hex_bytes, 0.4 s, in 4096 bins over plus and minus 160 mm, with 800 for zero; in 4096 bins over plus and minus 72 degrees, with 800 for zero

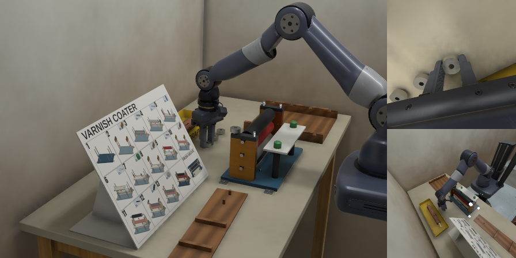R 55 693 1637, -1 100 0, -67 0 -74, 27. Base. Camera 705, 1 37 93, 100 -2 0

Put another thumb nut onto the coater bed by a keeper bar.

8078075B57FC801700FDD800800800
